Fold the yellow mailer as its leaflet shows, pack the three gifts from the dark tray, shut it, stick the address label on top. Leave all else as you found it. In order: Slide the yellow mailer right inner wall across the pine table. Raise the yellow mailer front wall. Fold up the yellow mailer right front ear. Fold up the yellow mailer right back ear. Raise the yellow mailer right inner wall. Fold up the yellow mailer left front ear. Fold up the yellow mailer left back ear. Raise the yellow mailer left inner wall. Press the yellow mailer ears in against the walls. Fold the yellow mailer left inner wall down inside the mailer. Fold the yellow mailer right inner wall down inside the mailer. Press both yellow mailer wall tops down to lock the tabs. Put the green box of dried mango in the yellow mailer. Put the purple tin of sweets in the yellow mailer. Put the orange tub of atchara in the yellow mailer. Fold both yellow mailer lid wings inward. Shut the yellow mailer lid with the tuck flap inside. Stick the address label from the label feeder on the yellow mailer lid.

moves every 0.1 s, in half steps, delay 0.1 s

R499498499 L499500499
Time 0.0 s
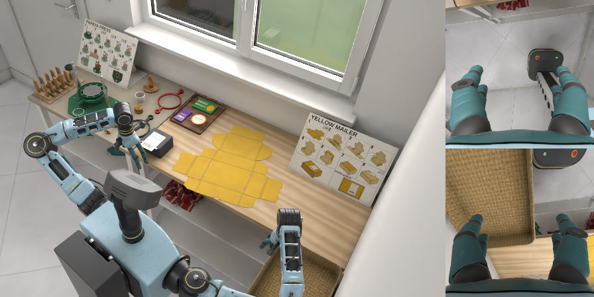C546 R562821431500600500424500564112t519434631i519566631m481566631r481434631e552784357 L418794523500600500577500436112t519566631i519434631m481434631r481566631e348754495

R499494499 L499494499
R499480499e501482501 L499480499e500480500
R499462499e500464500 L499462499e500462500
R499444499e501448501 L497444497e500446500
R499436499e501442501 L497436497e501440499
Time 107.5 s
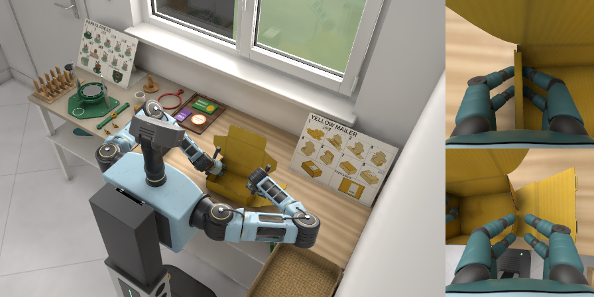C546 R552840518509589546585517450012t519486631i519515631m481515631r481486631e574774426 L507861565532579553585500448003t519507628i519488628m481489627r481509627e434769557

R602472454496488547500
R600478456496488547500
R593490457497488545500
R585508463497488545500
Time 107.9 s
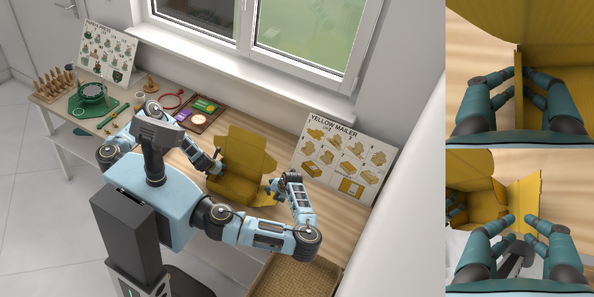C546 R570836509479588542580540456013t519486631i519515631m481515631r481486631e572772412 L507861565532579553585500448003t519507628i519488628m481489627r481509627e434769557

R569538467497488545500e507512533
R556566474497488545500
R544594479496486544500
R534604483496488541500
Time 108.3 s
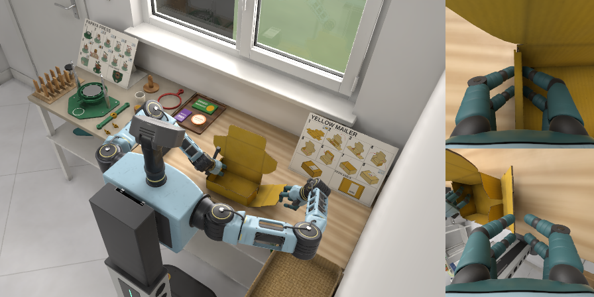C546 R580845504453580538570560460013t519486631i519515631m481515631r481486631e573775419 L507861565532579553585500448003t519507628i519488628m481489627r481509627e434769557

R520580489497492528500
R508544494
hold
Li500526484m500525484r500490496
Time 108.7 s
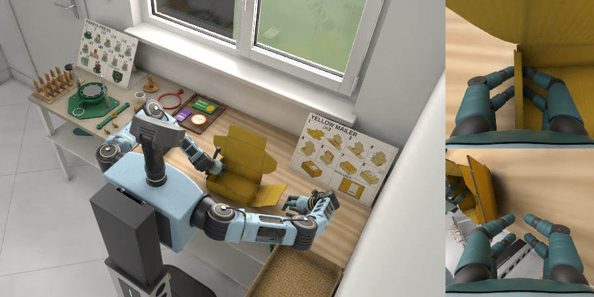C546 R583855503441573535563568462013t519486631i519515631m481515631r481486631e573782428 L507861565532579553585500448003t519507628i519488628m481489627r481509627e434769557

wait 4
R497498500
R496498501
hold
hold
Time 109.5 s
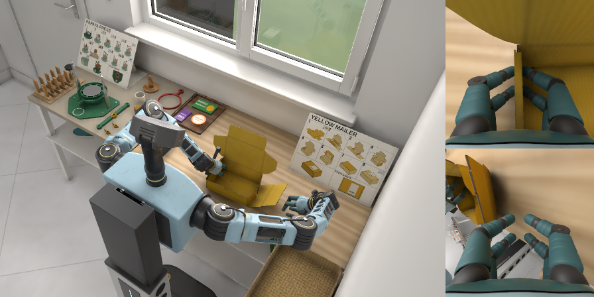C546 R583855503442574535563568462013t519486631i519515631m481515631r481486631e573781428 L507861565532579553585500448003t519507628i519488628m481489627r481509627e434769557

Lr500491497
hold
hold
R499496510506496508500t500487500i500512500m500512500r500487500
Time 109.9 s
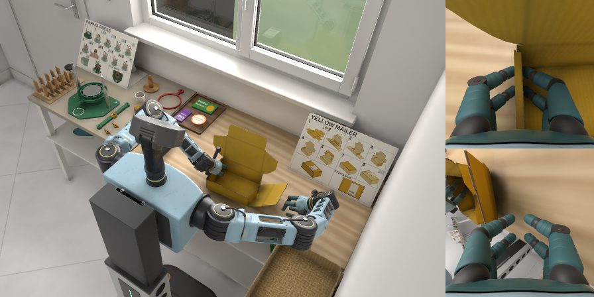C546 R583855503442574535563568462013t519486631i519515631m481515631r481486631e573781428 L507861565532579553585500448003t519507628i519488628m481490627r481510628e434769557

R499494521509494514500t500479500i500520500m500520500r500479500
R494500523509494514500i500519500 Lr500489496
R487510518
R483518511
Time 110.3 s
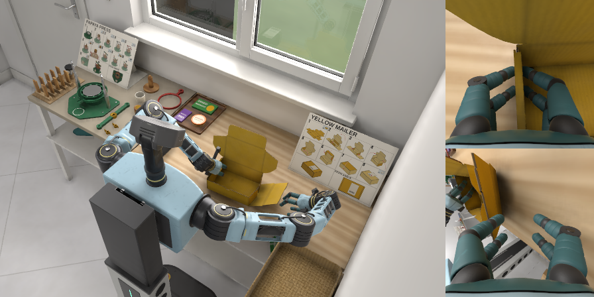C546 R582855506436568536559573467051t519466631i519533631m481533631r481467631e572785433 L507861565532579553585500448003t519507628i519488627m481490627r481510628e434769557

R480520509t500499500
R482516507
R482514507
R486510506
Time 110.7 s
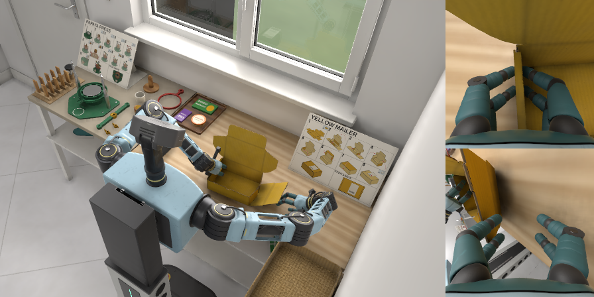C546 R580858508436568536559574467053t519465631i519535631m481535631r481465631e572786434 L507861565532579553585500448003t519507628i519488627m481490627r481510628e434769557

R486506506501500501500
R479492510509500511500
R470476516514500523500
R460466520516500530500
